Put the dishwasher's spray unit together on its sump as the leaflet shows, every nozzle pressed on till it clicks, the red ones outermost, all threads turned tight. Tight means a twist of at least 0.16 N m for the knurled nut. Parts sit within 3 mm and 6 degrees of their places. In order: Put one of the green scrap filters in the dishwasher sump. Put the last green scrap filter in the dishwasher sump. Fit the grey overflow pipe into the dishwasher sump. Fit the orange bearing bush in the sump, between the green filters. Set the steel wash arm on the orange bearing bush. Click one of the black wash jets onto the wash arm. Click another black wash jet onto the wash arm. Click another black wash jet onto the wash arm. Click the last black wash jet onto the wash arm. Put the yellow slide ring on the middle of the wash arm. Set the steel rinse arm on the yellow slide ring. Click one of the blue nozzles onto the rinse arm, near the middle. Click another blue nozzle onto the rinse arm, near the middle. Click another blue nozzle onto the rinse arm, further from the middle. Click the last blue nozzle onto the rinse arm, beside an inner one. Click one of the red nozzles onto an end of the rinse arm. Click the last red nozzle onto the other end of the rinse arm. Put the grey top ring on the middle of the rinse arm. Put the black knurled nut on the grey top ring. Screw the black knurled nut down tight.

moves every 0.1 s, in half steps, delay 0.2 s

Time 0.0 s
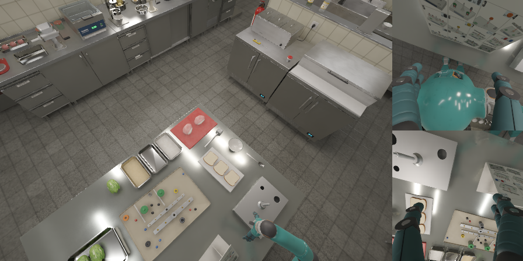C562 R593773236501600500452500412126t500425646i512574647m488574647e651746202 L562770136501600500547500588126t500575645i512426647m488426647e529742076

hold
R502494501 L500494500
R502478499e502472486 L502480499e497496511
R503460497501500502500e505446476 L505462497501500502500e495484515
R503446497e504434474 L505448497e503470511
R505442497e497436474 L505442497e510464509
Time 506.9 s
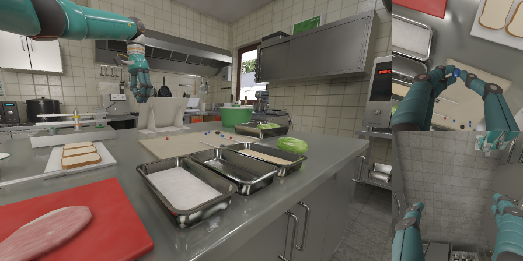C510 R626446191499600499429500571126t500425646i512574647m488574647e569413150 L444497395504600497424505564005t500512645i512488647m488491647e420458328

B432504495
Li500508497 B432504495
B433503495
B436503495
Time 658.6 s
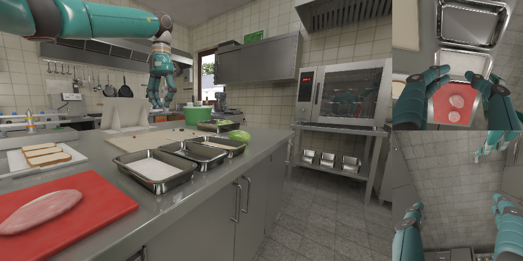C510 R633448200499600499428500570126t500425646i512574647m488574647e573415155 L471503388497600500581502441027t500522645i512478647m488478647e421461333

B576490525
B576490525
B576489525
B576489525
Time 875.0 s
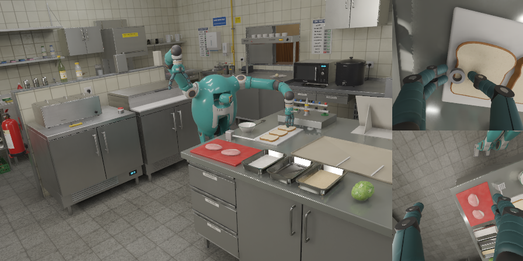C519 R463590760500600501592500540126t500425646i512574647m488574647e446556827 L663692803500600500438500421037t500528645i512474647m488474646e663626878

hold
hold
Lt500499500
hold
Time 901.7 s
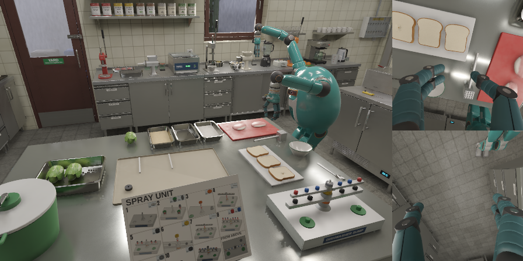C526 R642592858501600500495500400126t500425646i512574647m488574647e711558842 L612643597495600494456503590048t500533645i512468647m488468647e687604607

B508468501
B508469500
B507470500
B507471500
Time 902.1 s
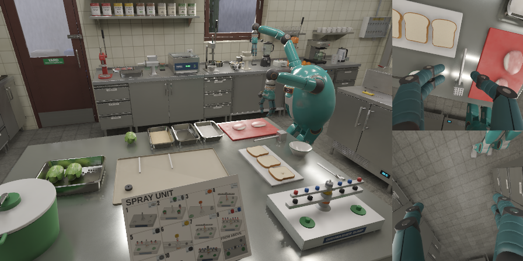C526 R639592872501600500495500400126t500425646i512574647m488574647e708558857 L609643612495600494456503590048t500533645i512468647m488468647e684604621

B506472500
B506474500
B506476501
B506477501
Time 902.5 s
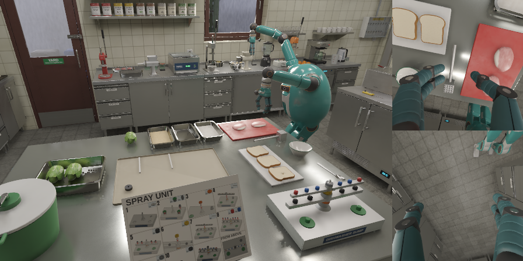C526 R637592885501600500495500400126t500425646i512574647m488574647e706558870 L607643624495600494456503590048t500533645i512468647m488468647e682604634

B505479500
B504480500
B504482500
B504484500
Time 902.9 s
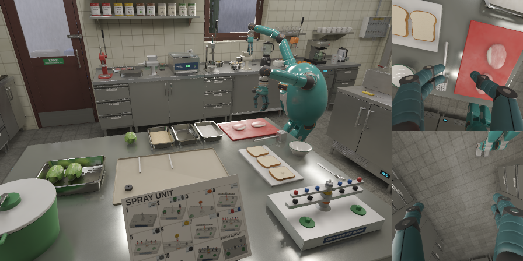C526 R635592894501600500496500400126t500425646i512574647m488574647e704558880 L605643634495600494456503590048t500533645i512468647m488468647e680604644

B504486500
B503488500
B502489500
B502491500
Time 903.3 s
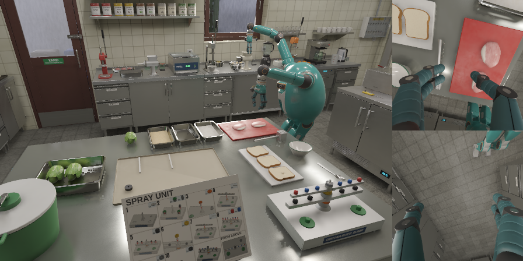C526 R634592901501600500496500400126t500425646i512574647m488574647e702558887 L604643640495600494456503590048t500533645i512468647m488468647e679604651

B502493500
B501495500
B501497500
hold
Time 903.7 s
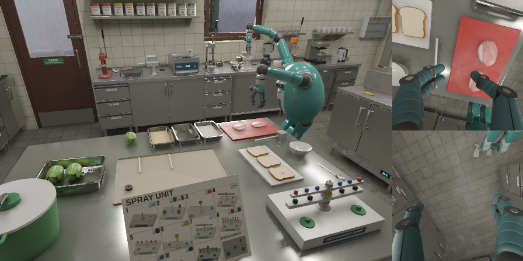C526 R633592905501600500496500400126t500425646i512574647m488574647e701558891 L603643644495600494456503590048t500533645i512468647m488468647e678604655

B502500501
B504499502
B508498503
B512498503
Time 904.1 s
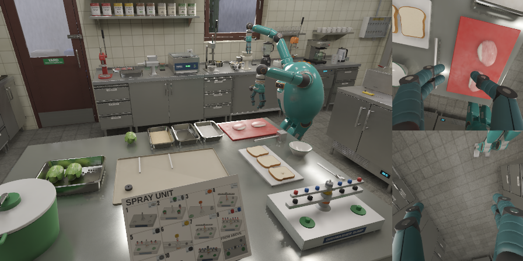C526 R632592905501600500496500400126t500425646i512574647m488574647e701558892 L603643644495600494456503590048t500533645i512468647m488468647e678604656

B516498504
B519497506
B522496507
B525496508
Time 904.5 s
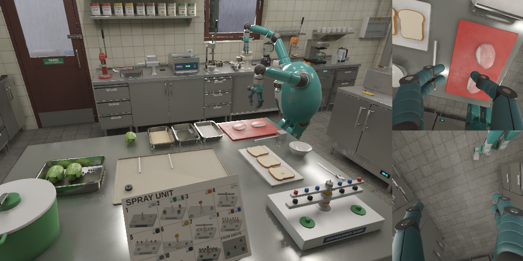C526 R625592905501600500497500400126t500425646i512574647m488574647e695558892 L599643644495600494455503589048t500533645i512468647m488468647e674604657

B529496509
B532495510
B535494511
B538494512
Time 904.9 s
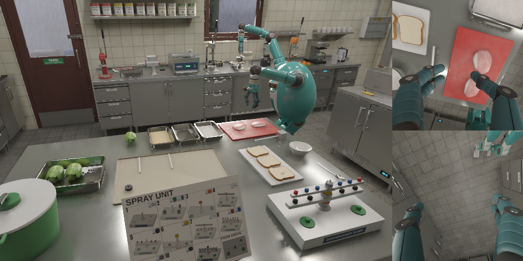C526 R611592905501600500499500400126t500425646i512574647m488574647e682558894 L592643643495600494453503588048t500533645i512468647m488468647e667604658

B541494512
B544493513
B547493514
B550493516
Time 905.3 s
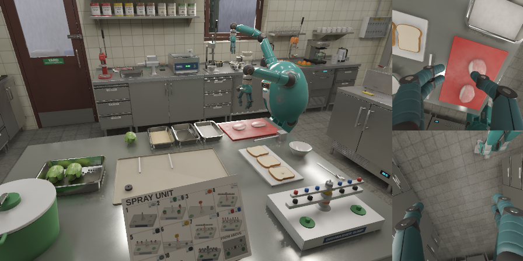C526 R590592904501600500503500400126t500425646i512574647m488574647e662558895 L580643642495600494449503586048t500533645i512468647m488468647e655604659

B552492516
B554492517
B557492517
B559491518
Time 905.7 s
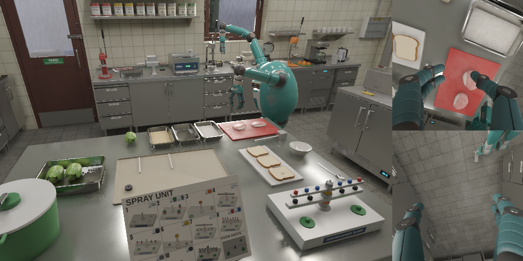C526 R563592902501600500508500400126t500425646i512574647m488574647e636558896 L565643639496600493445503584048t500533645i512468647m488468647e640604660

B561491519
B563491520
B566490520
B567490520
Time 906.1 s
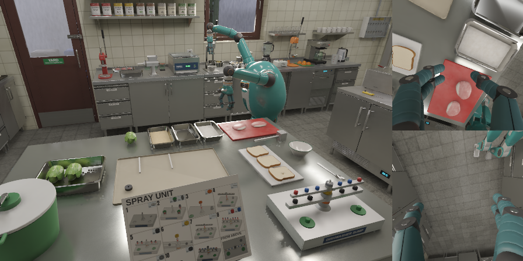C526 R535592898501600500513500401126t500425646i512574647m488574647e605558896 L550643636496600493441503581048t500533645i512468647m488468647e621604660

B569490521
B570490522
B571490522
B572490522
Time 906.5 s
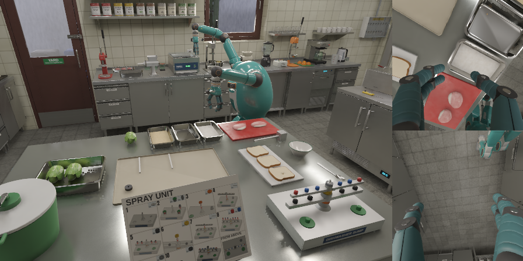C526 R495592890501600500519500402126t500425646i512574647m488574647e569558893 L528643630497600493436503577048t500533645i512468647m488468647e601604659

B574489523
B575489523
B575489523
B575489523
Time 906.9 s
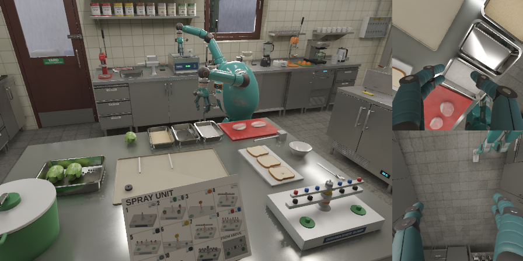C526 R457592879501600500526500403126t500425646i512574647m488574647e531558888 L508643622497600493431503572048t500533645i512468647m488468647e578604656

B576489523
B576490524
B576490524
B576489523
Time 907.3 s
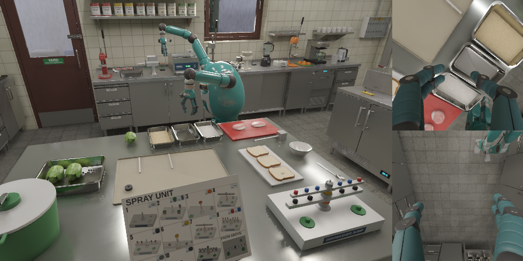C526 R419592866501600500533500406126t500425646i512574647m488574647e492558880 L487643613498600493426503567048t500533645i512468647m488468647e555604652

B576489523
B576489523
B575489523
B574489523
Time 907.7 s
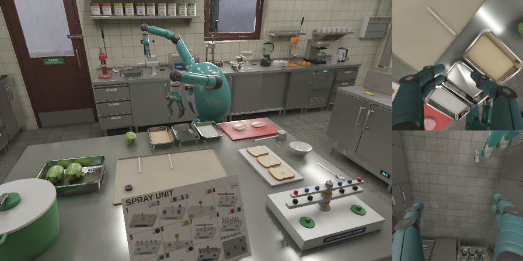C526 R381592850501600500539500408126t500425646i512574647m488574647e453558869 L467643602498600492421503562048t500533645i512468647m488468647e532604646

B572490523
B571490522
B571490522
B570490521
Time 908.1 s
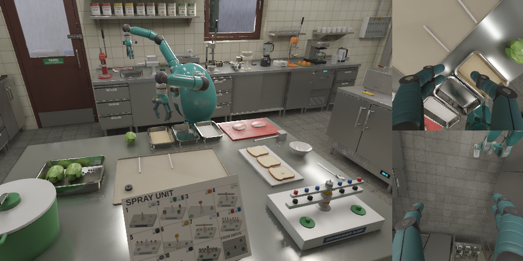C526 R349592834501600501545500411126t500425646i512574647m488574647e416558855 L451643592499600492418503557048t500533645i512468647m488468647e511604638

B568490521
B566490520
B564490520
B562491519
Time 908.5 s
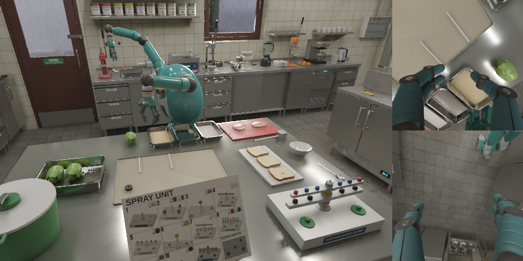C526 R313592812501600501551500414126t500425646i512574647m488574647e382558840 L432644578499600492414503551048t500533645i512468647m488468647e490604630

B560491518
B558492518
B556492518
B554492517
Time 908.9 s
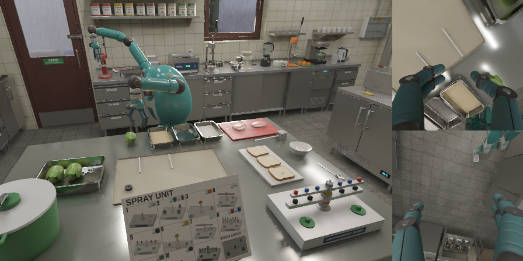C526 R289592796501600501556500417126t500425646i512574647m488574647e353558825 L419643568500600492411503546048t500533645i512468647m488468647e473604622

B551492515
B548493514
B545493514
B542493513
